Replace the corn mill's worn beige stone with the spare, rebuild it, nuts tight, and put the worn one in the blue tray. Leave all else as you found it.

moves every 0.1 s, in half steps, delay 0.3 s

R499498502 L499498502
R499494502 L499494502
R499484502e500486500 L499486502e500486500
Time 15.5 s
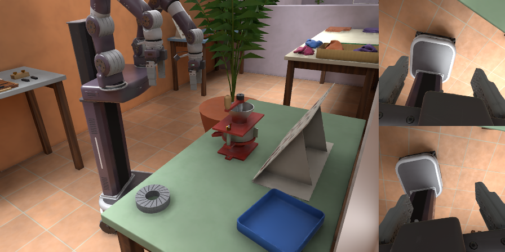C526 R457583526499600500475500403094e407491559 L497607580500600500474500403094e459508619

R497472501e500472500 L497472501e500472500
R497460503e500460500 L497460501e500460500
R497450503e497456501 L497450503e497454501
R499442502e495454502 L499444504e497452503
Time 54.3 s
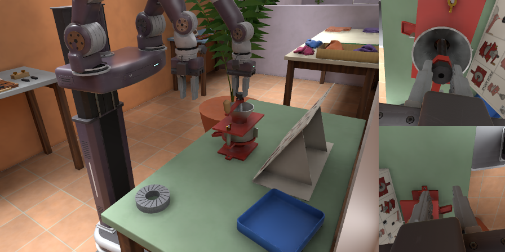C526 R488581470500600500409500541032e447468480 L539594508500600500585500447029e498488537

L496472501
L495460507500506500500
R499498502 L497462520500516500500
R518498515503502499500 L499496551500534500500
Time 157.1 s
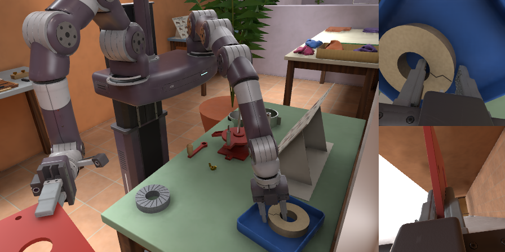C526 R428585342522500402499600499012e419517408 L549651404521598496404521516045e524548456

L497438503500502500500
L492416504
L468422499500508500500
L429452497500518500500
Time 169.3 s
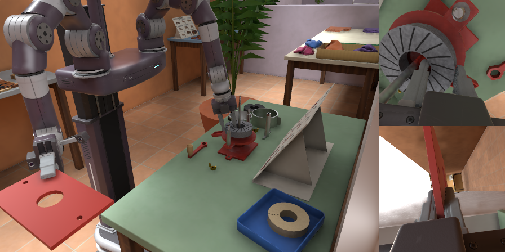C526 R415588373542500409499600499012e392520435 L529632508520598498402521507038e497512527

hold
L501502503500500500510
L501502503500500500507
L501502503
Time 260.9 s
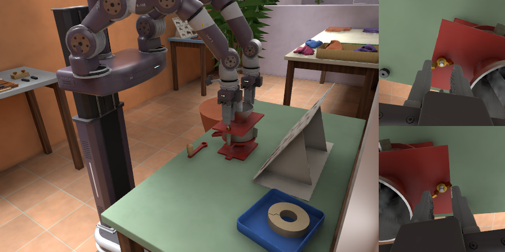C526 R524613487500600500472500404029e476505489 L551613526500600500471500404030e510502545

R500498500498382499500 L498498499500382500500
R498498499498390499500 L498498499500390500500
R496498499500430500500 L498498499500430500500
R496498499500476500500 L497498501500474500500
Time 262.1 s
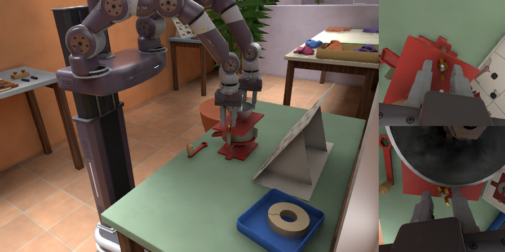C526 R524619487499600500599501487029e478510488 L551618526500600500599500486030e512507544

hold
R497496501500508500500 L498498499500508500500
R497496501500546500500 L498498499500546500500
R497498501500588500500 L498498499500586500500
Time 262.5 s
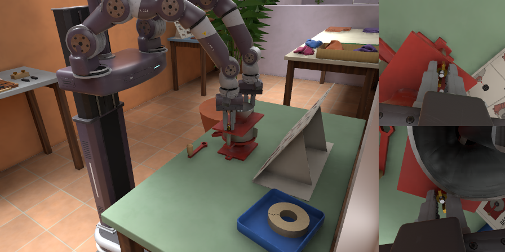C526 R524620487500600500600500495015e478510488 L551619526500600500600500492016e512507544

R497498501500606500500 L498498499500604500500
R497498501502610501500 L498498499500608500500
R497498501503612499500 L498498499500610500500
R497498501503612499500 L498498499500610500500
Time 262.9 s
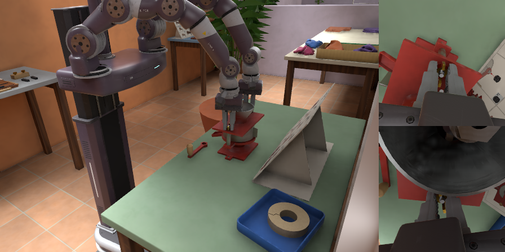C526 R524620487500600499589500454015e478510489 L551619526500600500587500451016e512507544

R497498501503610499500 L496498499500610500500
R497498501502610501500 L496498499500610500500
R497498501503608499500 L496498499500608500500
R497498501503610499500 L496498499500608500500
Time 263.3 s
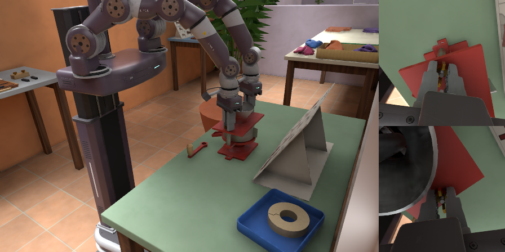C526 R524620487500600499526499403015e478510489 L551619526500600500523500403016e512507544

R497498501503610499500 L496498499500608500500
R497498501503610499500 L498498499500610500500
R497498501503610499500 L497498501500608500500
R496498501503610499500 L497498501500608500500
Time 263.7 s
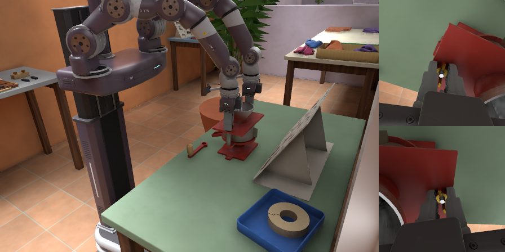C526 R524620487499600499447499415015e478511489 L551619526500600500445500416016e512507544

R496498501503610499500 L497498501500610500500
R496498501501610498500 L497498501500610500500
R496498501501610498500 L497498501500610500500
R496498501501612498500 L497498501500612500500
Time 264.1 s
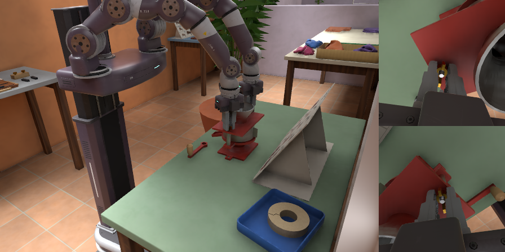C526 R524620487499600500402499481015e478511489 L551619526499600500402499482016e512507544

R496498501501612498500 L498498499500612500500
R496498499500604500500 L496498499500602500500
R496498499502568501500 L496498499500568500500
R496498501502528501500
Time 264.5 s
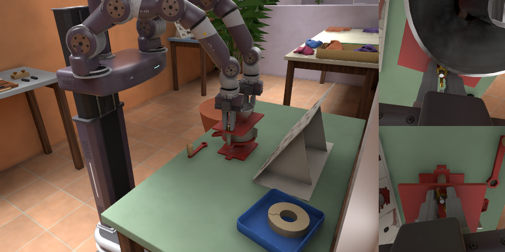C526 R524620487500600500419500558015e478510488 L551619526499600500419499559015e512507544

hold
L496498499500506500500
hold
R496498501502504501514 L496498499500504500514
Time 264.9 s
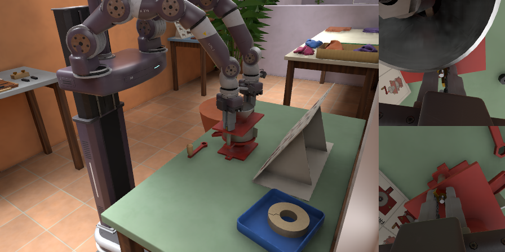C526 R524620487500600500446500584015e478511489 L551619526500600500446499584015e512507544

hold
L498498499500504500500
hold
R498494499 L497494501
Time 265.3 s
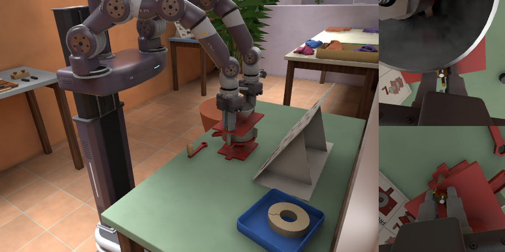C526 R524620487500600500447500585029e478511488 L551620526500600500447499585029e512507543

R498476499 L497474501
R493458502500498500500 L496452505500496500513
R472454518500490500500 L491444524500474500500
R448462537500480500503 L485456552500448500500
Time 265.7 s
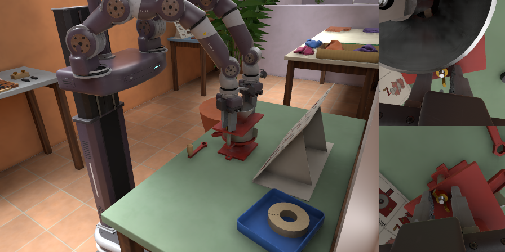C526 R524620487500600501448499585029e477509488 L551619526500600501449499586029e512506544

R430482553499470502500 L481490574500428500500
R420504562499466502500 L479522586500414500500
R420526562499466502500 L480538591500410500500
R426544556501468503500 L480538591499410502500
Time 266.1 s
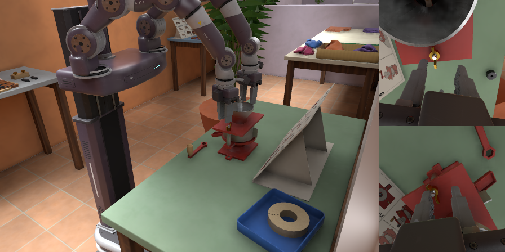C526 R517611492500600501439500579032e472499492 L550609534500600500428500569042e509497551

R439564546501474503500 L478538590502410501500
R454582532502482501500 L479538588502412501500
R470594517502490501500 L479538588502412501500
R485598507500494500500 L479542588502410501500
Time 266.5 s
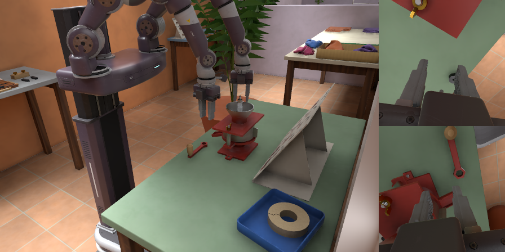C526 R501618505499600500422499562032e470500501 L545617553500600499400500509042e512500561

R495580502 L480558578503422499500
R497558501 L482574566501434498500
R498528499 L487572540501460498500
R496508499 L494558517503482499500
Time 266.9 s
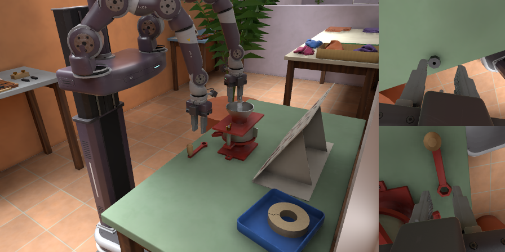C526 R496638508498600499417498556032e474516504 L541627572499600499416499446042e515507573

L496532505
L496510499
hold
hold
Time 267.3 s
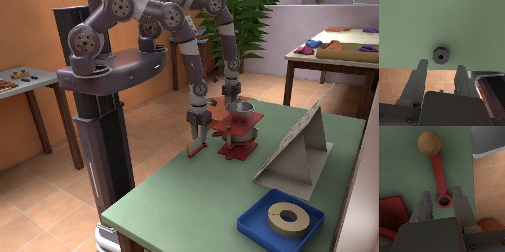C526 R496643509498600500417499556032e475520504 L539641580499600500433499426042e519517578

R500522500 L498512499
R501544498 L498526499
R499548497 L498534499
R498540499 L500536500
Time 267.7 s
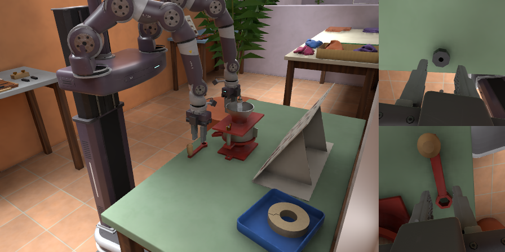C526 R496644509499600500417499556032e475522504 L539642579500600500432500426042e519519577

R498522499 L497534501
L496526501
R496498499 L496512499
hold
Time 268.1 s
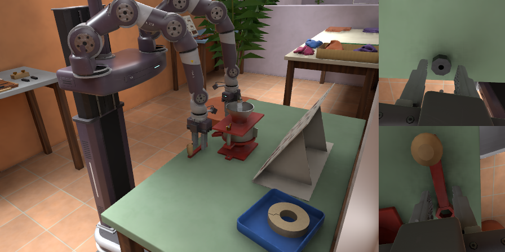C526 R496654508498600500418498557032e477530504 L539650580500600500432500427042e520526578

hold
R498498499501500498468 L498498499500500500460
L498498499500500500460
L498496499500500500461
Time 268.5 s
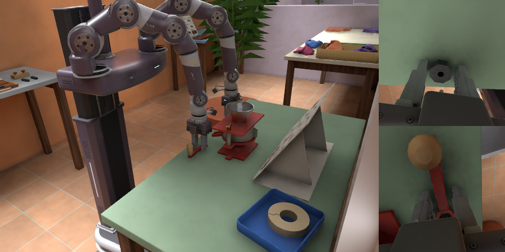C526 R496654508498600500418499557032e477530504 L539653579500600500432500427042e520528578

L498496499
hold
hold
R498476499 L500474500
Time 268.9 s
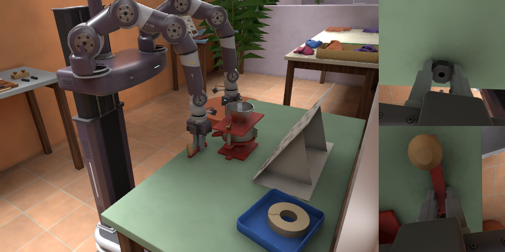C526 R496654508499600500418499557015e476530504 L539652579500600500432500427029e520528578

R498450499 L501446498
R498420499 L504416489500496500500
R499402497 L510400478500494500500
R510392497 L522396468499492502500
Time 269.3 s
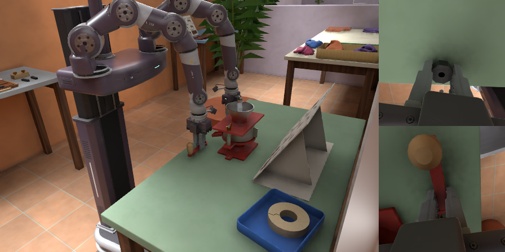C526 R496647508499600500418499557015e476525504 L540645579500600500432500426029e520523577

R519394494502500501500 L530402458499488502500
R533398491 L535404451499486502500
R543404486503500499500 L538406448499486502500
R557410483503500497500 L536406447499484502500
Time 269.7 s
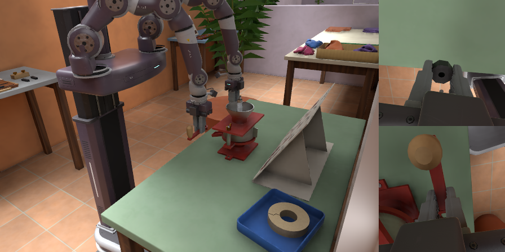C526 R499627508500600501418500557015e471506502 L544626573500600500437500422029e515505573

R567414480506500496500 L539404446499484502500
R571422479506502496500 L537406445499486502500
R575424481504502495500 L536408447500486500500
R575426481504500495500 L528426457500488500500
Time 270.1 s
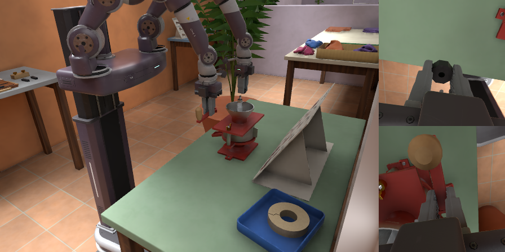C526 R510608505502600504418499557015e468495497 L553606563500600500447500415029e511494566

R573430480504500495500 L522444468499490502500
R555458484504500495500 L511470483
R536488490 L502488494
R517500494
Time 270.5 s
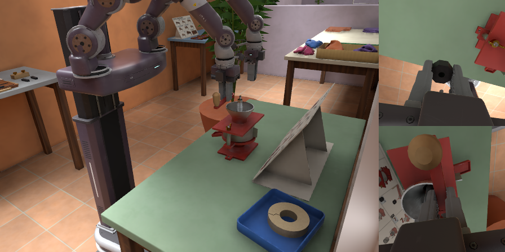C526 R529592500505600508418500557015e470492493 L560590553499600500455500411029e508488562

hold
hold
hold
hold
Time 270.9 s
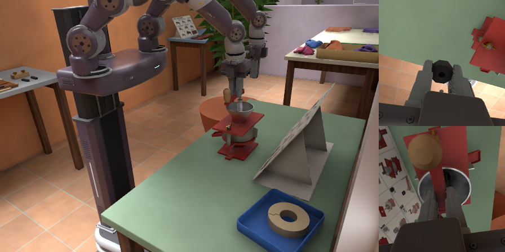C526 R533592499506599508418500557015e472495492 L561589553499600500455499411029e508488562

hold
R496510499504500499500
R496522499508500496500
R494526498508502496500
R495524496506502496500
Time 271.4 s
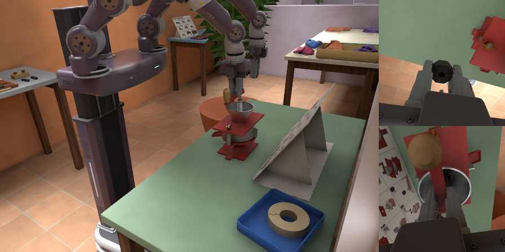C526 R532593499506599510418500557015e472495492 L561589553499600500455499411029e508488562

R497520497505500498500
R496514499
R501504504501500498500
R502500507
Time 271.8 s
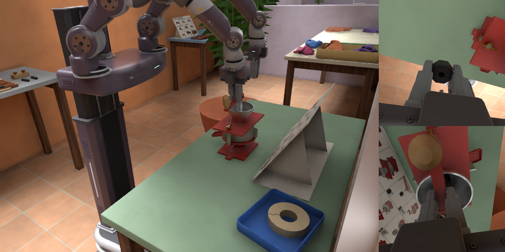C526 R532598499509599514418499558015e473498490 L560589553499600500455499411029e508488562

R500498506495500502500
R499494502492500505500
R499494502488500509500
R499494504485500512500
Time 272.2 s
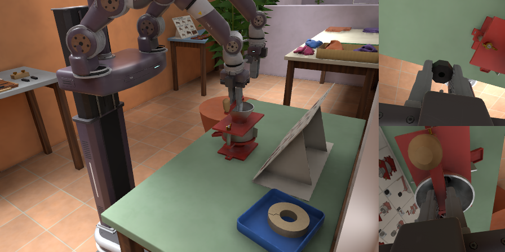C526 R532600499509599514418499558015e474499491 L560589553499600500455499411029e508488562

R499494502484500509500
R499496502490500505500
R497500501495500502500
R496504499
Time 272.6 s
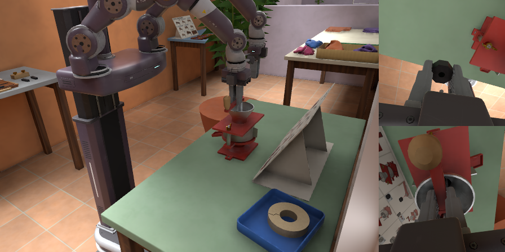C526 R532599499501600504418499558015e475501494 L560589553499600500455499411029e508488562

hold
hold
hold
hold
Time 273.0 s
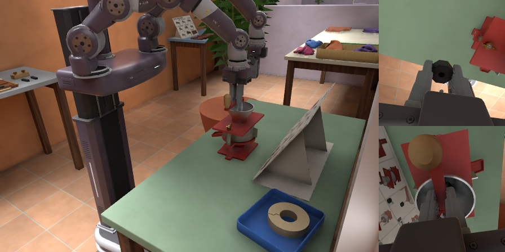C526 R532600499500600500418500558015e476502495 L560589553499600500455499411029e508488562

hold
R496500499496500499500
R496502499494498498500
R496502499499498496500
R498502499507500494500
R496502499511500493500
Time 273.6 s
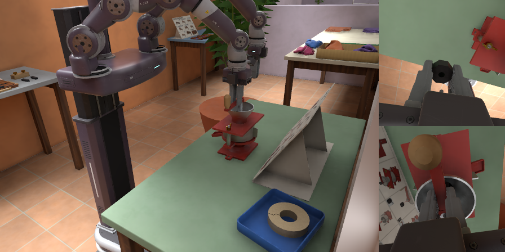C526 R532600499500600499418501558015e476502496 L561589553499600500455499411029e508488562

R496502499511500493517
hold
hold
R498498499500500500500
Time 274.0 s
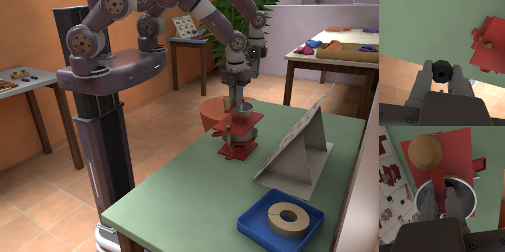C526 R532601499506600505418502557032e475500493 L560589553499600500455499411029e508488562

R496494499 L495498496
R496476499 L487498483
R495452496 L479498465
R484428490 L468498442
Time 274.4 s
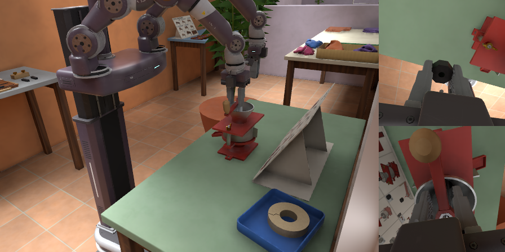C526 R532601499506600506418501557032e474500493 L561589553499600500455499411029e508488562

R467418479499496502500 L460498424
R443434462499494502500 L454498415
R423462448497492503500 L453498413500500500500
R411482440496490505500 L454498411
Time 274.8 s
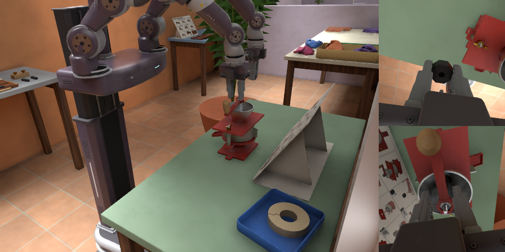C526 R531590498506600506418502557032e469490492 L556590544499600500455500411029e505486556

R410494437496490505500 L455498413
R410498437496490505500 L454498415
R407498439495490507500 L457498418
R406498438495490507500 L465498432
